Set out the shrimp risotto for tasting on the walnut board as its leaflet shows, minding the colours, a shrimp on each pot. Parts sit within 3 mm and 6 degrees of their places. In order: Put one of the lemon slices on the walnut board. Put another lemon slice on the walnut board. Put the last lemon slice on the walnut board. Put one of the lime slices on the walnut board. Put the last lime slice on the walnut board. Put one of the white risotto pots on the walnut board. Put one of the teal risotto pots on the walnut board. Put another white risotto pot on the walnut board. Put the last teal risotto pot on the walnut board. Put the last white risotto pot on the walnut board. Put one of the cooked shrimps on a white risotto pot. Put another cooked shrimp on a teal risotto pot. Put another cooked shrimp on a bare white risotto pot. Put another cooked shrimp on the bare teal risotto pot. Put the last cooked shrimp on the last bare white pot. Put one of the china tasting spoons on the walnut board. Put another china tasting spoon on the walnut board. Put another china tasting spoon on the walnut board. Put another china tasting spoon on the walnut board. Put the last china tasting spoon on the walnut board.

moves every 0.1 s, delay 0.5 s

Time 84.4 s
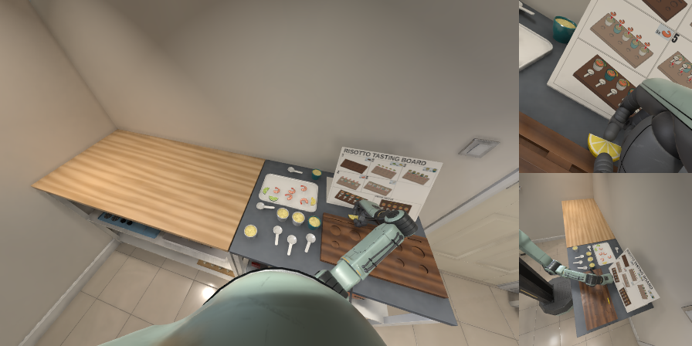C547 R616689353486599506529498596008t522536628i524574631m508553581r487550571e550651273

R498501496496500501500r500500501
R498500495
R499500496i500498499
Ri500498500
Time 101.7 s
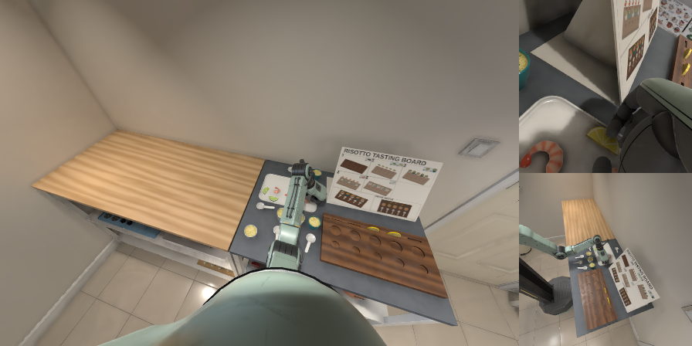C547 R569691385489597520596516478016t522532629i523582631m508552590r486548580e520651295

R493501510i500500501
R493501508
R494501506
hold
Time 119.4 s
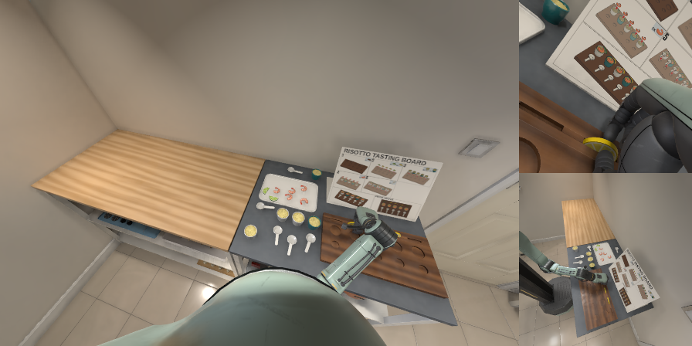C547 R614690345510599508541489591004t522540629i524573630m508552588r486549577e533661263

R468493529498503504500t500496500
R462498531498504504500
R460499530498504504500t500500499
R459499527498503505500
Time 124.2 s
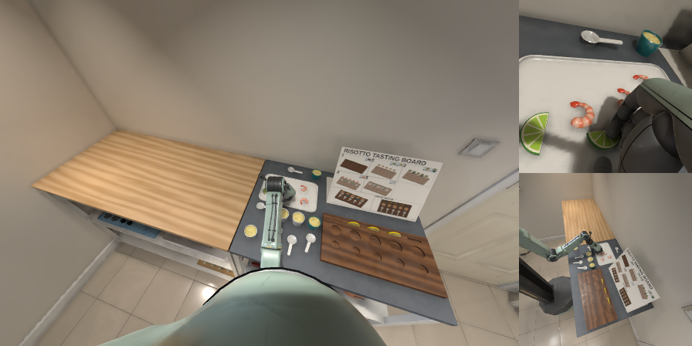C547 R526692383477597506580516558015t522532629i523580630m508552589r486549579e508660278

R511498502506472496500
R512498502507473496500
R510501502506478497500i500499500
R507504501505484499500
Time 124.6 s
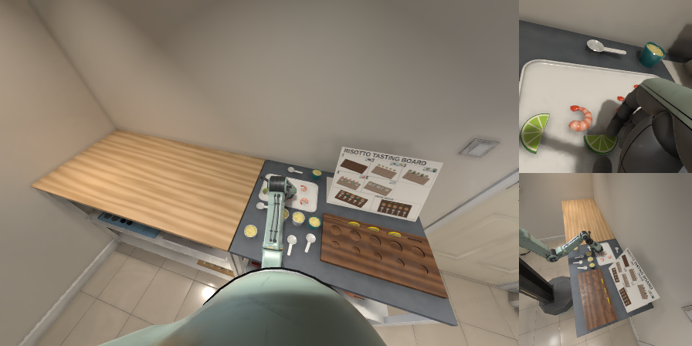C547 R528689384480598505573512568017t522532629i522583631m508552589r486549579e509661277

R504503500503491500500
hold
hold
hold
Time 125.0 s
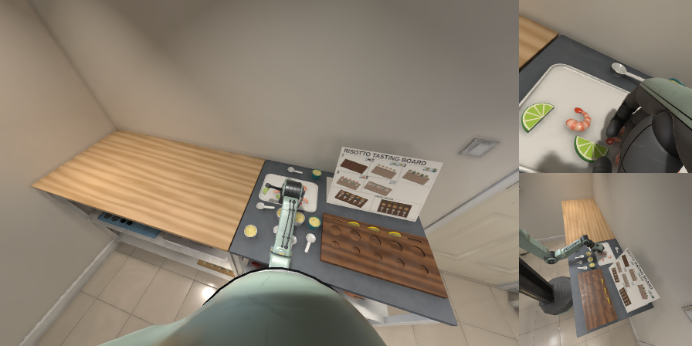C547 R533688385484599506540501592016t522532629i523581631m508552589r486549579e512662274

R490505503500502500500
R482509506
R486511504500501500500
R495510501500501500500
R500508500
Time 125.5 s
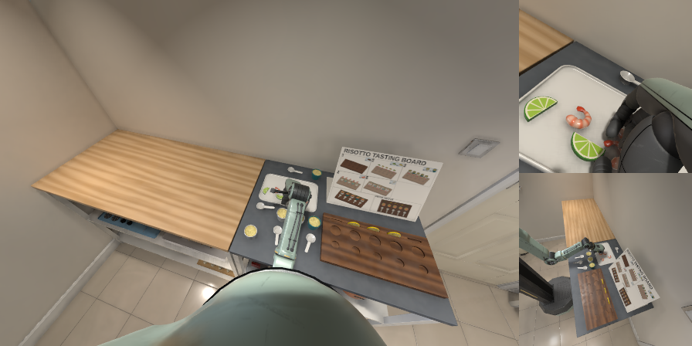C547 R534689385484598508529497596016t522532629i523581631m508552589r486549579e514662273

R501505500
hold
hold
hold
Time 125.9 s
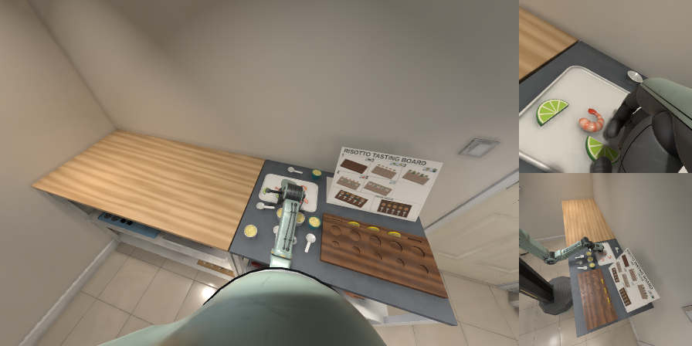C547 R529692386484598508531498595016t522532629i523581631m508552589r486549579e512662272

Rt500503501i500496500
Rt500504501i500495500
Rt500504500i501495500
Rt500503500i501495500
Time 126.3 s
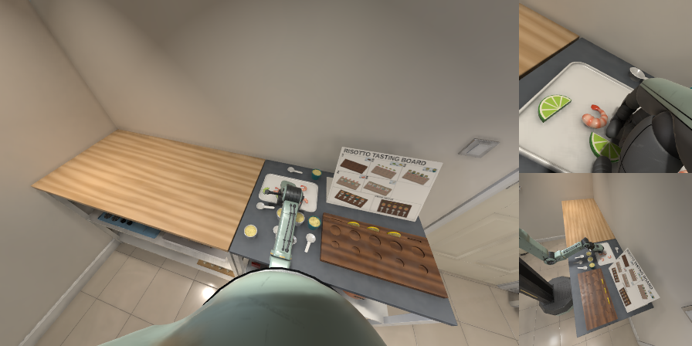C547 R529694387484598508531497595015t522532628i523581631m508552589r486549579e512662272

Ri501495500
Rt500498499i500499499
Rt500501498i500497498m500500498r500500498
Rm500500496r500500496
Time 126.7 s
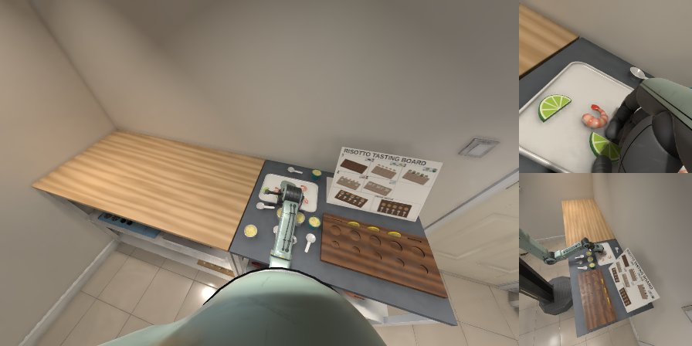C547 R529694387484598508531498595012t522534629i523578631m508552589r486549579e512662272

R500499500t500503499i500497499
R500496500m500500496r500500497
R500492500t500501500m500500496r500500497
R500490500i500498499m500500496r500501497
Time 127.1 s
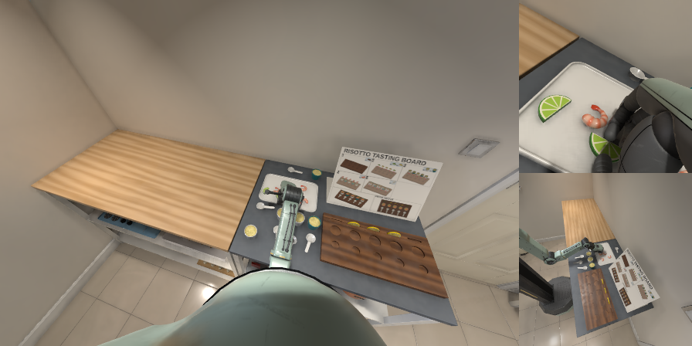C547 R529694387484598508531497595009t522535629i524574631m508552589r486549579e512662272

R500491500
hold
hold
hold
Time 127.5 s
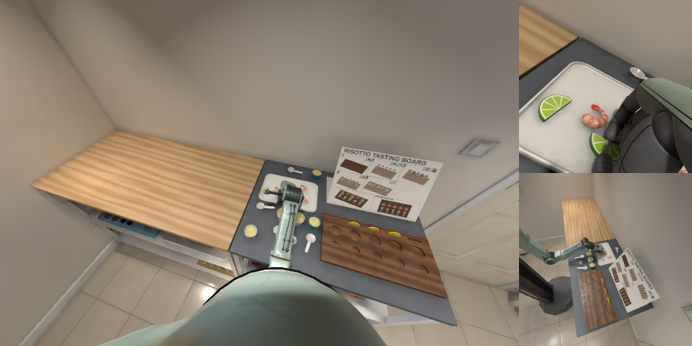C547 R529694386484598508531498595009t522536628i524575631m508552585r486549575e512662272

R504488499
R510478496
R525481490
R539490484500499499500
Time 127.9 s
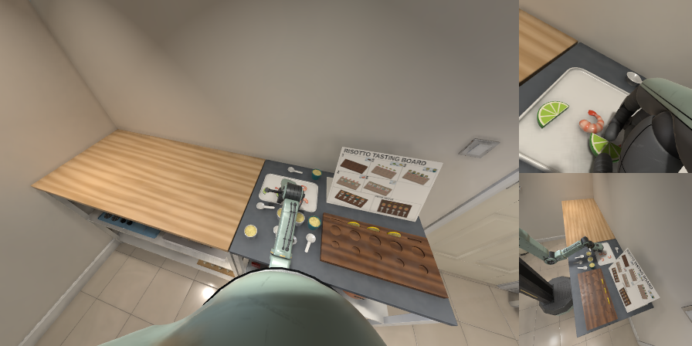C547 R529690386484598508531497595009t522536629i524574631m508552581r486550572e512662272

R546496482
R547500481
R547500481499500499500
R547500481t500502499i500496499
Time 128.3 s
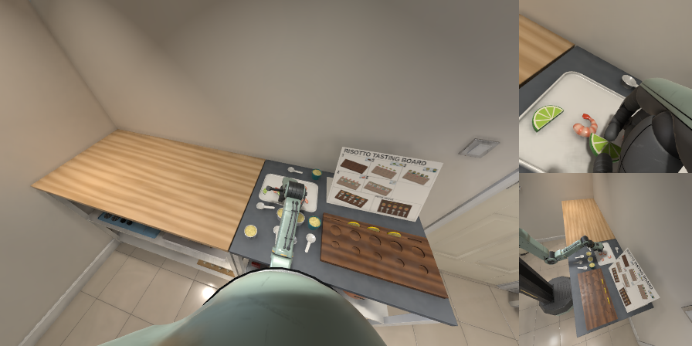C547 R531685385484598508531497595009t522536629i524574631m508552581r486550572e513662273

R547500481500499499500t500503499i501496499
R547500481m500501499r500501499
R546500482500500499500i501495498m500501498r500501498
R546500482t500504498m500501498r500501498
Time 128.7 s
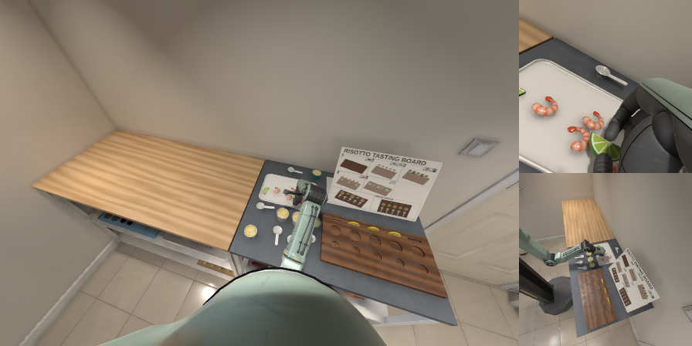C547 R550683378485598508530497595009t522536629i524574631m508552581r486550572e519661272

R545501481499500498500m500500498r500500498
R542502483
R529507488500500499500
R516512493
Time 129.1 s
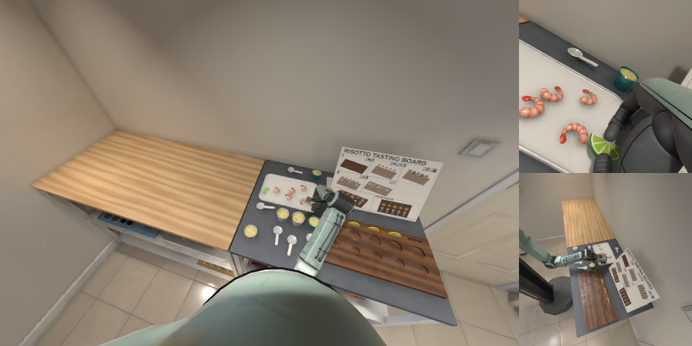C547 R571683369486599508529496596008t522536629i524574631m508553581r486550572e526660271

R506510497
Rt500503499i500496499
Rt500502499i500497499m500500501r500500501
Rm500500502r500500502
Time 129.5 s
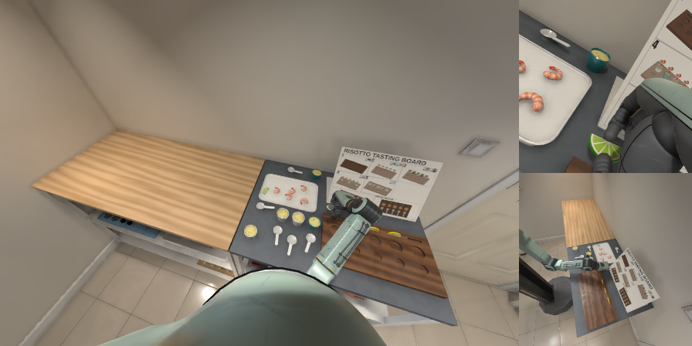C547 R591684361487599508529496596009t522536629i524574631m508553578r486551570e535658271

R500501500m500500503r500499502
R500506500498500501500r500499502
R500511500496500503500
R500510501492500505500
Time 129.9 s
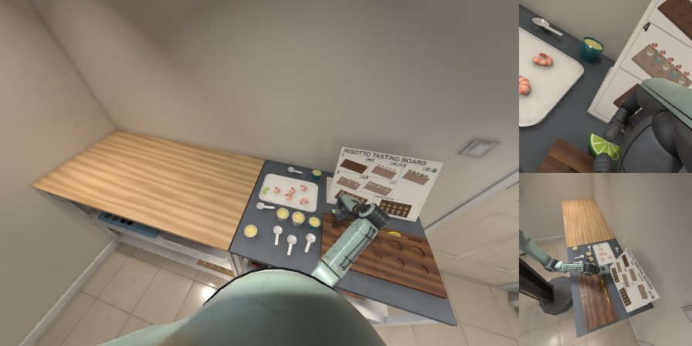C547 R596687359488599508529496596009t522536629i524574631m508553578r486550570e537657271

R500507501488500506500
R500506500485500506500
R500505499484500505500
R499503498488500503500
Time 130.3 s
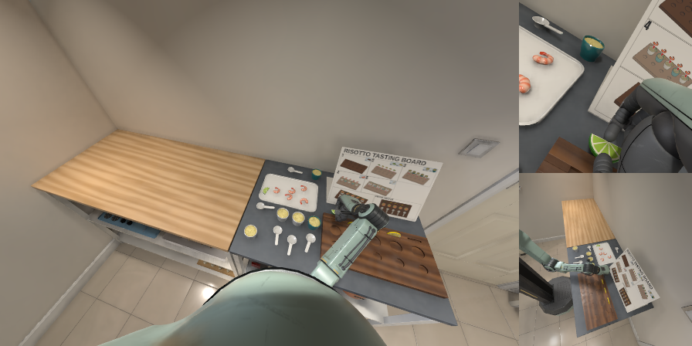C547 R596688359487599506529498596009t522536629i524574631m508553581r486550572e537657271

R499501497493500502500t500500501m500499501r500500501
R498501495
R498501495t500499501i501496498m500500501
Rt500500501m500500501r500500501
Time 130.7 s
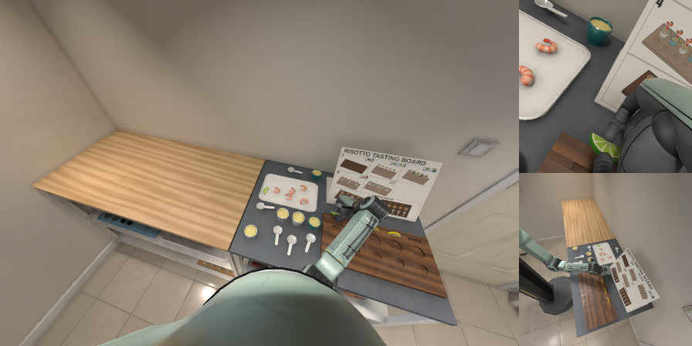C547 R596691359479597490529516594008t523537628i524574631m508553581r486549572e542653278

R499501499i500498500
hold
Rt500500501
hold
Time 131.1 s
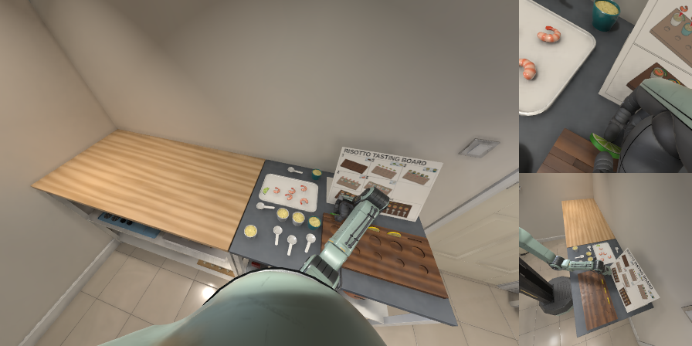C547 R595692357475594478528529592006t523538627i524573631m508552582r486549573e545649282

hold
R500500500
hold
Rt500501500i501497499
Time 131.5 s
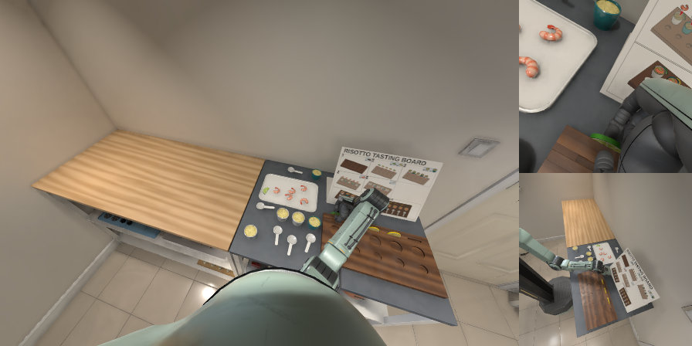C547 R595692356475594478528529592004t523538627i524571631m508552583r486549574e545650281

hold
hold
R500501500t500502500i500497499
Rt500504499i500495498m500500499r500500499
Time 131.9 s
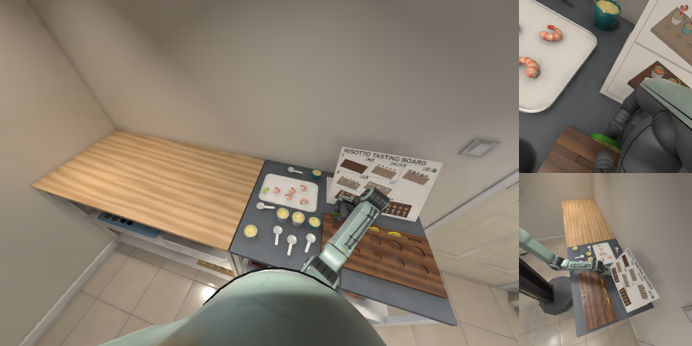C547 R595692356475594478528529592004t523538628i524571631m508552583r486549574e545650282

R500502500t500505498i501494497m500500497r500501497
R500502501t500505499i501494497m500500496
R500501501m500500496r500501497
R500500501501500500500t500503500i501495498m500501497r500501497
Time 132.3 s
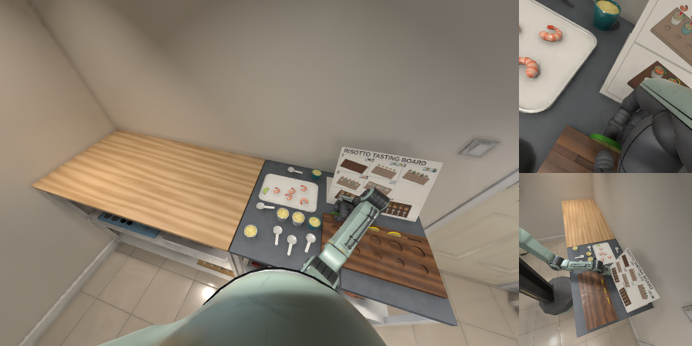C547 R595692356475594478528529592004t523539628i525571631m508552583r486549574e545650282

R500500501503500499500m500501497r500501497
R500499501505500498500t500503500m500501498
R500498501510500497500i500496499
R500496500514500496500t500504499r500500499
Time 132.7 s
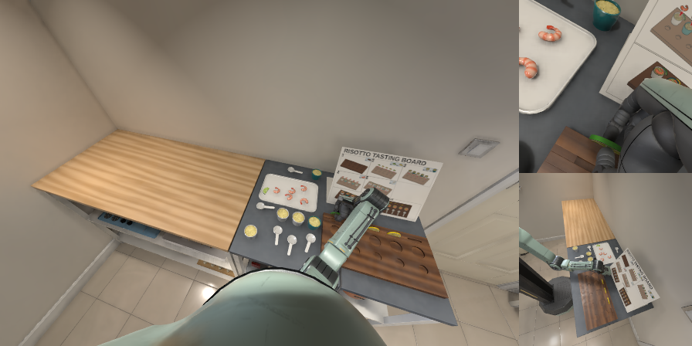C547 R595692357475594478528528592000t523542626i525568629m508552580r486550571e545650282

R500495499513500496500
R500495499512500497500
R500496500511500497500t501502499
R500497500510500497500t501503499
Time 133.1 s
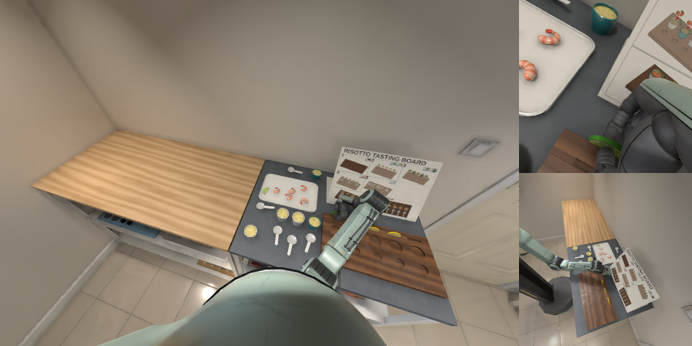C547 R595691358477596484528522593000t523544627i525565629m508554576r486552568e544651280

R500499500506500498500t501502499
Rt500501500i500499500
R500500500t500500501i500500501m500500502r500499502
Rm500500503r500499503
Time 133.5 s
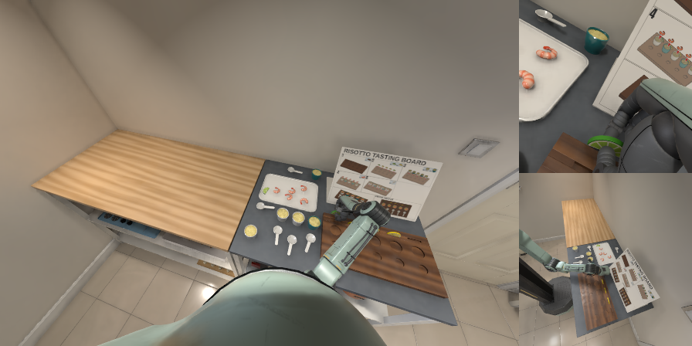C547 R595689359483598503529502596000t522544627i525565629m508554576r486551567e539656273

R500500499t500502500i500498500m500499503r500499503
R498500494501500500500m500499503r500500502
R496500489
R497502489i501497499r500500501
